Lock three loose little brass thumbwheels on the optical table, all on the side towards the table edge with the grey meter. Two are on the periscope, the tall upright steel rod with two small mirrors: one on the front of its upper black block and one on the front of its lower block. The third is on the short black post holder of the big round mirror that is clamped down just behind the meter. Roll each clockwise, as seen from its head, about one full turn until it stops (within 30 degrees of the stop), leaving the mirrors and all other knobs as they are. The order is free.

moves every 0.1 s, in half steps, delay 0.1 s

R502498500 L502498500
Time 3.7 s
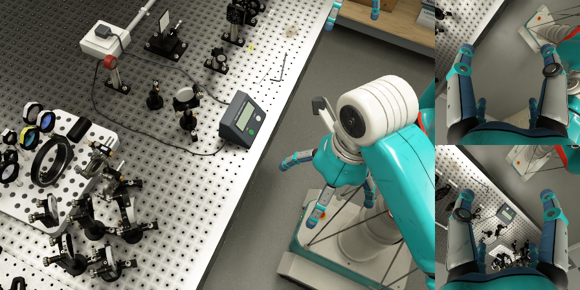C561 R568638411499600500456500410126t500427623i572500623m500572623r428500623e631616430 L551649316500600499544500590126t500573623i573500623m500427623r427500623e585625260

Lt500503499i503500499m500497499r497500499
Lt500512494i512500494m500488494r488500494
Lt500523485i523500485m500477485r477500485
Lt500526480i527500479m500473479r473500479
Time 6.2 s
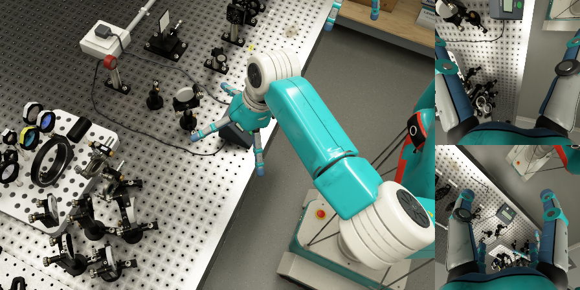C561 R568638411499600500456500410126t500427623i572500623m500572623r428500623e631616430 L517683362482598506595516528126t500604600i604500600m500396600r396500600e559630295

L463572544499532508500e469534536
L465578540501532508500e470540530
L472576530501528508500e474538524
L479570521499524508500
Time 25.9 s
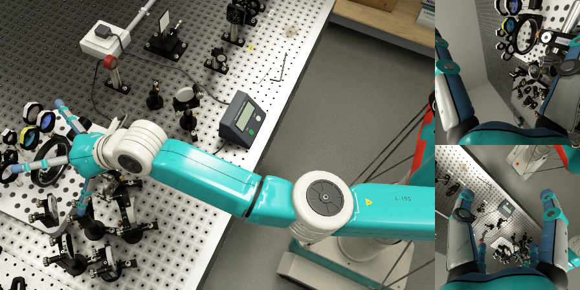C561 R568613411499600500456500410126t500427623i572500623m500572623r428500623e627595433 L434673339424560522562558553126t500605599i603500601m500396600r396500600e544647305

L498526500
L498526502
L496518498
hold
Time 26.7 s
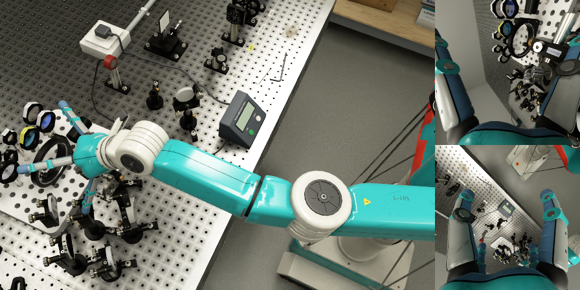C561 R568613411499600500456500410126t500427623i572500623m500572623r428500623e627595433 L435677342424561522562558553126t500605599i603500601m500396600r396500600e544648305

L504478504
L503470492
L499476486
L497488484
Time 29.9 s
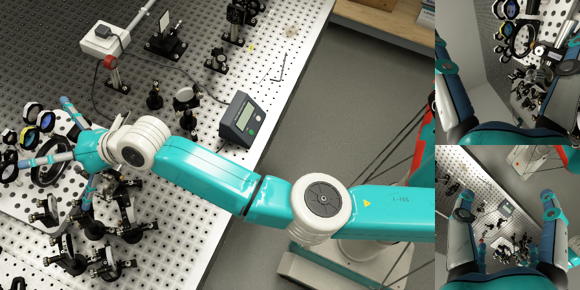C561 R568613411500600500456500410126t500427623i572500623m500572623r428500623e627595433 L435673341423561521561559553126t500604599i604500600m500396600r396500600e544646303

L492470471
L493486481
L498502496
L500510498
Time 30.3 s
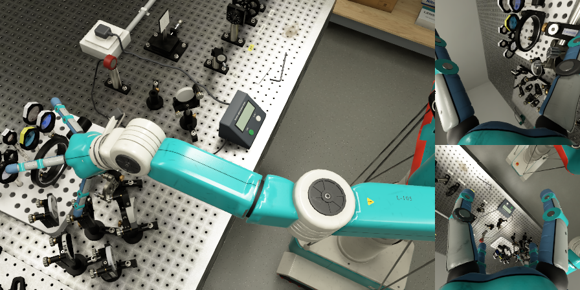C561 R568613411500600500456500410126t500427623i572500623m500572623r428500623e627595433 L434670337423560521561559552126t500604599i604500600m500396600r396500600e544645304

L500516498
L500520500
L498526500
L496530498
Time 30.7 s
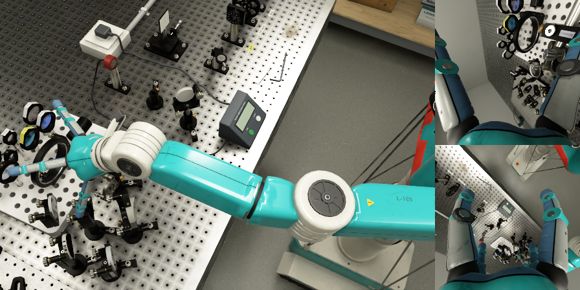C561 R569613411499600500456500410126t500427623i572500623m500572623r428500623e627595433 L434673338424561523562558553126t500605599i604500600m500396600r396500600e544647305

L495526492
L495524488
L493522487
hold
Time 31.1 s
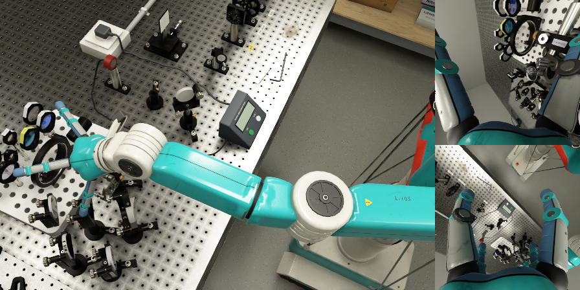C561 R569613411499600500456500410126t500427623i572500623m500572623r428500623e627595433 L435675339424561523562556555126t500605599i604500600m500396600r396500600e544648305

L491516485
hold
hold
L496502496
L502490504
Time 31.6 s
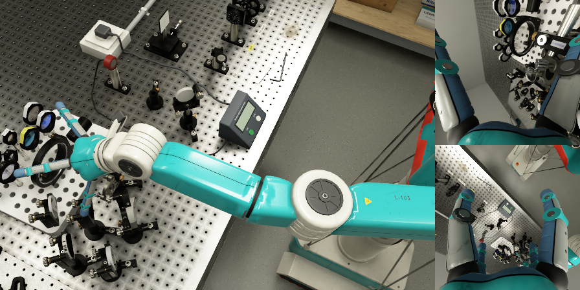C561 R569613411499600500456500410126t500427623i572500623m500572623r428500623e627595433 L435675339425561523562556555126t500605599i604500600m500396600r396500600e544648305

L504482504
L504474502
L501470490
L493472480
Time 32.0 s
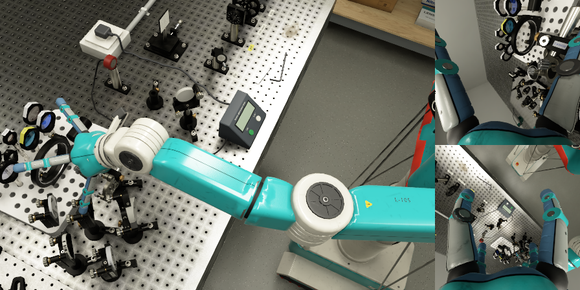C561 R568613411500600500456500410126t500427623i572500623m500572623r428500623e627595433 L435672340423561521561559553126t500605599i604500600m500396600r396500600e544645303

L491484479
L495498490
L498504494
L502508498
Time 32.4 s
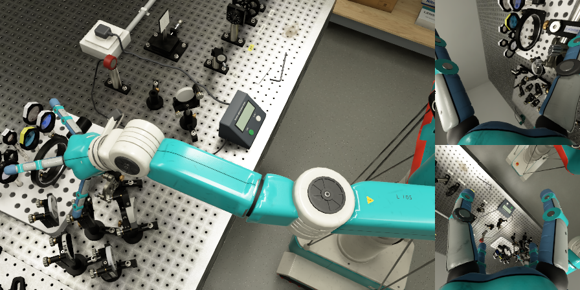C561 R568613411500600500456500410126t500427623i572500623m500572623r428500623e627595433 L433670337423560522561559552126t500605599i604500600m500396600r396500600e544645306

L502514498
L500522498
L498528500
L496534502
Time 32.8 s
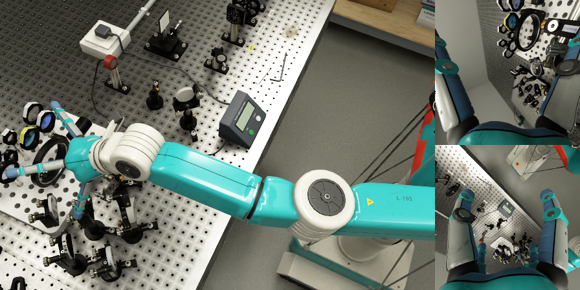C561 R569613411499600500456500410126t500427623i572500623m500572623r428500623e627595433 L434671336423560523561558554126t500604600i604500600m500396600r396500600e544646305

L494538500
L491532489
hold
L491518481
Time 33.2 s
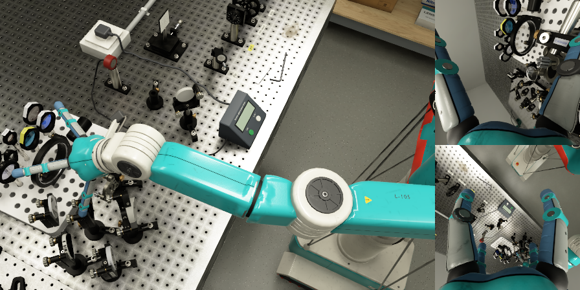C561 R569613411499600500456500410126t500427623i572500623m500572623r428500623e627595433 L434675339425561524562556555126t500605599i604500600m500396600r396500600e544648305

hold
hold
L498502498
L505490508
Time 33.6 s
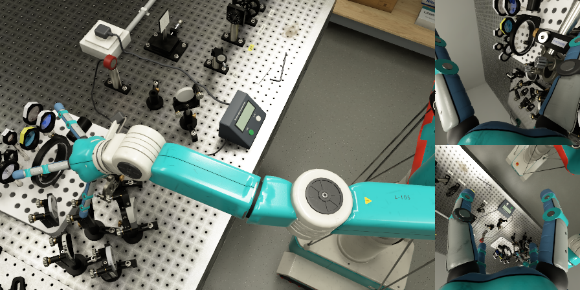C561 R569613411499600500456500410126t500427623i572500623m500572623r428500623e627595433 L434675339425561523562556555126t500605599i604500600m500396600r396500600e544648305

L507486513
L511482513498500504500
L528476508510498495500
L540470499523496486500
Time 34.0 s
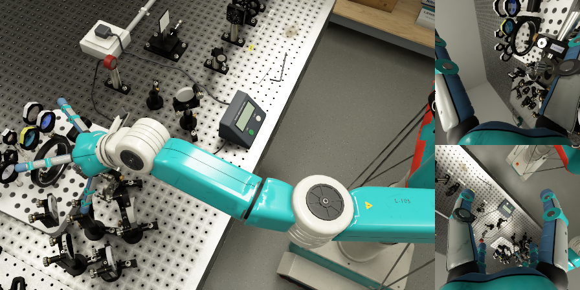C561 R568613411500600500456500410126t500427623i572500623m500572623r428500623e627595433 L436673341424561522562557554126t500605599i604500600m500396600r396500600e544645300

L539474493531494482500
L535482490533494482500
L531488490531494480500
L529490490531494480500
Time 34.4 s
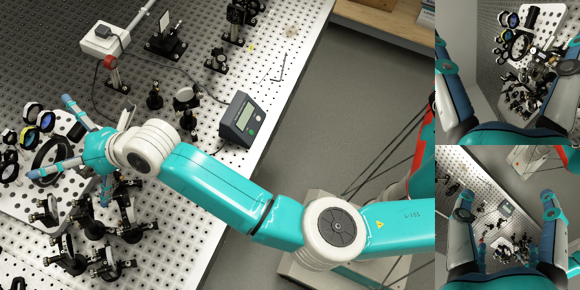C561 R568613411500600500456500410126t500427623i572500623m500572623r428500623e627595433 L444669340431565533565535567126t500605599i604500600m500396600r396500600e546644290

L529492488531492480500
L529494490531492480500
L527492492531494480500
L525494490533494480500
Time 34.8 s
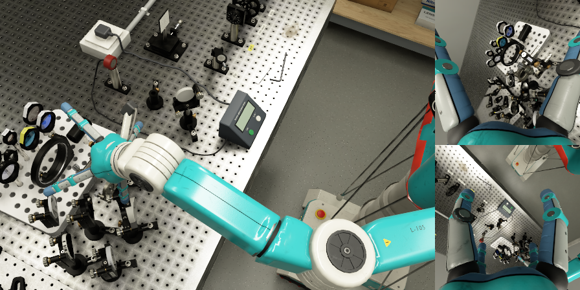C561 R568613411500600500456500410126t500427623i572500623m500572623r428500623e627595433 L450668338439566544564508576126t500605599i604500600m500396600r396500600e548645283

L525494492533494480500
L525494490531494480500
L524494494531494480500
L524496494531492480500
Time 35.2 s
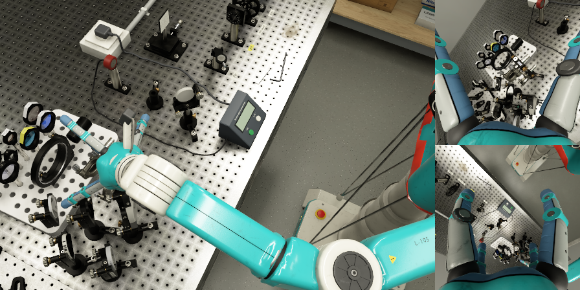C561 R568613411500600500456500410126t500427623i572500623m500572623r428500623e627595433 L455667336447562557560480578126t500605599i604500600m500396600r396500600e550647276

L524498494531492480500
L522496494531494482500
L522496496531494482500
L522496498531494480500
